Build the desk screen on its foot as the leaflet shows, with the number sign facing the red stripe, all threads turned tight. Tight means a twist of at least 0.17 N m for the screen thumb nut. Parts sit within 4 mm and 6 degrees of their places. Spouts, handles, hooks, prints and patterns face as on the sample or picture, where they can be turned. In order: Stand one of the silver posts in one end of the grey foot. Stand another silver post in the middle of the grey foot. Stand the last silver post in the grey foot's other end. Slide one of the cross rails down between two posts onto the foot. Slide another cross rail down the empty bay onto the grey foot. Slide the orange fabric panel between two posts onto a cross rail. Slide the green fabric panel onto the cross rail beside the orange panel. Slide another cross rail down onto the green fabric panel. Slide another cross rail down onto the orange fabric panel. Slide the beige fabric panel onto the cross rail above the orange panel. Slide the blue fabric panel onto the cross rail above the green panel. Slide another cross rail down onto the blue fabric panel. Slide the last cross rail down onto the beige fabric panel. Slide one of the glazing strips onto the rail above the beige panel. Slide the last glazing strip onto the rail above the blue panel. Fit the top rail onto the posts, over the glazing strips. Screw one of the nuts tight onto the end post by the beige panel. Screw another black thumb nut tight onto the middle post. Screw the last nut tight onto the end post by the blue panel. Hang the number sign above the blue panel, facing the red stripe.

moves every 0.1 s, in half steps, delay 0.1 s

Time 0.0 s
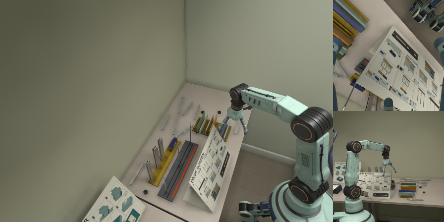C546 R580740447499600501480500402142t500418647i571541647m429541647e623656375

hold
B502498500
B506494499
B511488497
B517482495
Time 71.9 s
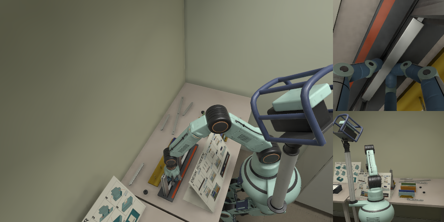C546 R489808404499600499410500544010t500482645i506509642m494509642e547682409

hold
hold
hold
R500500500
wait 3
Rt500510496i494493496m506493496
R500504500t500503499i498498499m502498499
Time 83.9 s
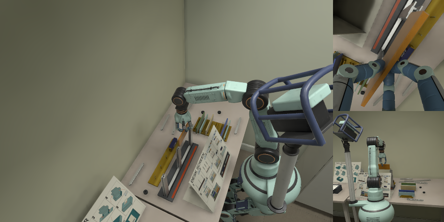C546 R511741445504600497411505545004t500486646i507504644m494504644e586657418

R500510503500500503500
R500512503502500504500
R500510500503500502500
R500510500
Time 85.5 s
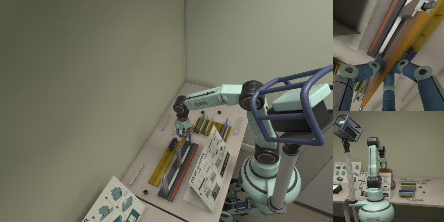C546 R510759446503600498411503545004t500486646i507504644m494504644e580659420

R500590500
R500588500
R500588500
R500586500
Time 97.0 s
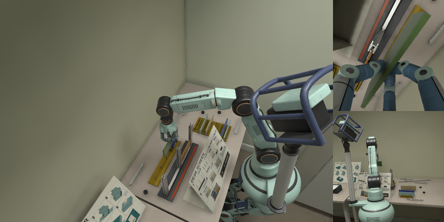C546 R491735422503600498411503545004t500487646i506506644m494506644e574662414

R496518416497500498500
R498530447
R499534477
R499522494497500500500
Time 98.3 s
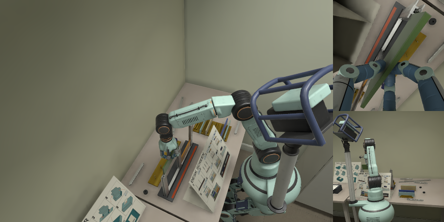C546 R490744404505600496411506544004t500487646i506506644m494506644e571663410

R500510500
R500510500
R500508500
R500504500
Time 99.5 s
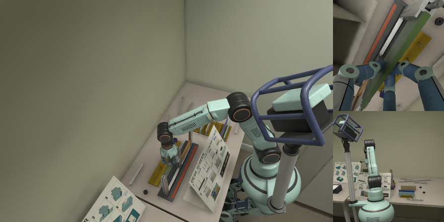C546 R490760404504600497411505545004t500487646i506506644m494506644e568665410

R500588500
R500590500
R500588500
R501586498
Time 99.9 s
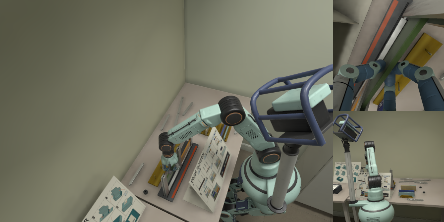C546 R489782404504600497411505545004t500487646i506506644m494506644e558671410

R501574498
R500560500
R500540500
R500522500
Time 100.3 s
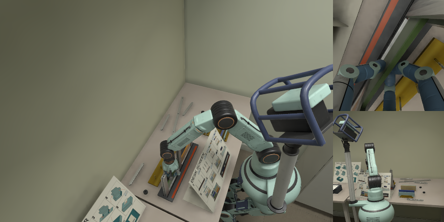C546 R489795404504600497411505545004t500487646i506506644m494506644e552677409

R502510501
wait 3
Rt500512494i489491492m510492493
Rt500505498i496497498m504497498
Rt500499500i501500500m499500500
Rt500497500i503501500m497501500
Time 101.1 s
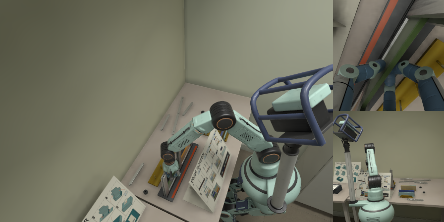C546 R490796404504600497411505545005t500486646i507507645m493507644e552677410

Rt500495500i504502500m496502500
Rt500486500i516508501m485507501
Ri518508502m483508502
Rt500491500i513505502m487505502
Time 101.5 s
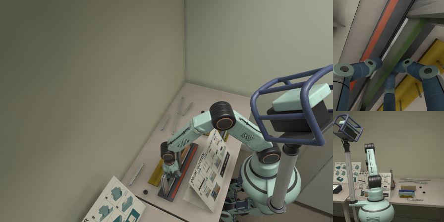C546 R490796404504600497411505545030t500474646i518512645m482512645e552677410

Rt500498500
hold
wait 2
R498496499
R498482499
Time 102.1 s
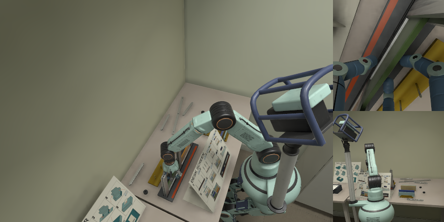C546 R490796404504600497411505545039t500472647i524514647m476514646e552677409

R500466500500498500500
R498450503500488500500
R494442505500478503500
R490450507500470503500
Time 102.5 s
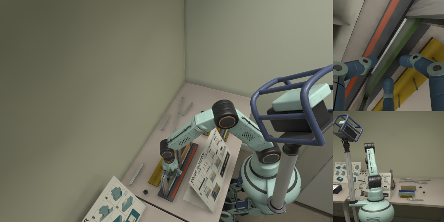C546 R489789404504600497409505541039t500472647i524514647m476514646e555674410

R488460506499464502500
R487468508499464502500
R487466508499464502500
R484464508500464503500
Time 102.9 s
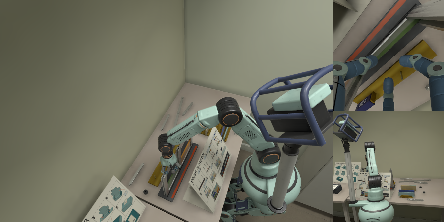C546 R486779406502600498401503514039t500472647i524514647m476514646e559671410

R479460509500462503500
R476456510502462501500
R470450511502464501500
R462440512499464502500
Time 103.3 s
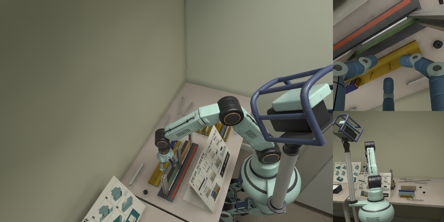C546 R482770408501600499401501486039t500472647i524514647m476514646e559671411

R456434513499464502500
R449428513500464503500
R442420513502462501500
R439418513502464501500
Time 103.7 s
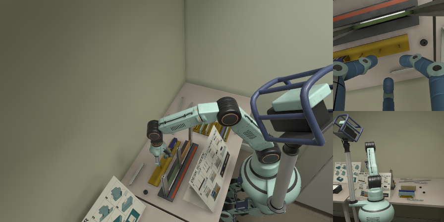C546 R472754410500600499409500459039t500472647i524514647m476514646e555674411

R440422512500466503500
R453438511500474503500
R468458507502482501500
R482478504
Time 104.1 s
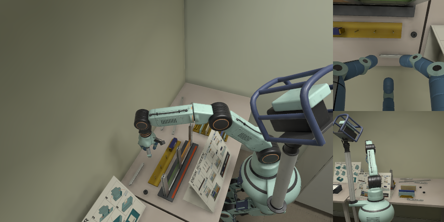C546 R460739413499600499420499439039t500472647i524514647m476514646e546683411

R493494500500498500500
hold
hold
hold
B505502500
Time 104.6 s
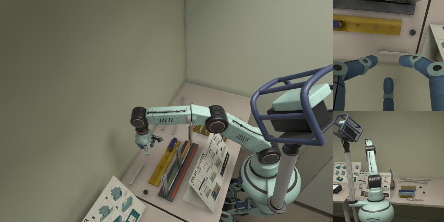C546 R459737413499600500422499437039t500472647i524514647m476514646e545684411

B513504501
B515505501
R494504501 B509503501
hold
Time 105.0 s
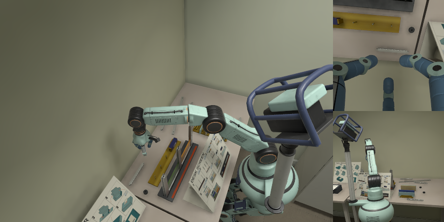C546 R454737413499600500422499437039t500472647i524514647m476514646e541684411

hold
hold
hold
hold
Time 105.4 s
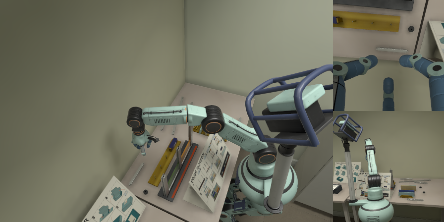C546 R454737413499600500422499437039t500472647i524514647m476514646e541684411

hold
hold
hold
R497504500500494500500
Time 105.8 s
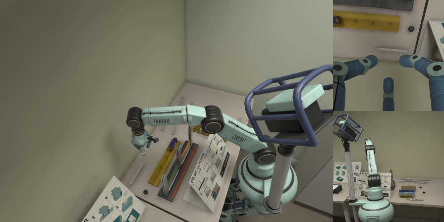C546 R454737413499600500422499437039t500472647i524514647m476514646e541684411

R497508500500486500500
R494514501500478500500
R490520503500472500500
R490524503500466500500
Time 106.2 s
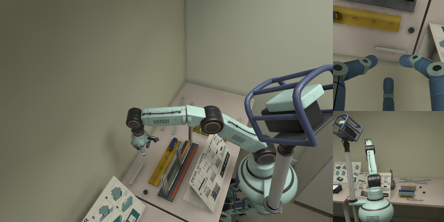C546 R453739413499600500431499428039t500472647i524514647m476514646e539685411

R490524503502464501500
R490522503502464501500
R490524503500464500500
R490524503500464500500
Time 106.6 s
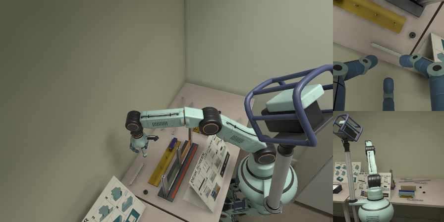C546 R451744413499600500452500412039t500472647i524514647m476514646e538687411

R490524503502464501500
R490524503500464503500
R489526502499464502500
R488528503500464500500
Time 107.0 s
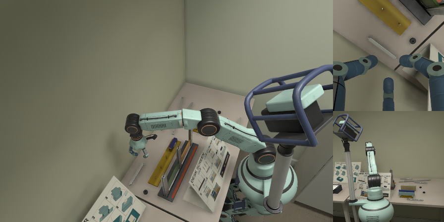C546 R449750414498600500478500402039t500472647i524514647m476514646e536690411

R488528503502466501500
R488530503502464501500
R489532505502464501500
R488534503500464500500
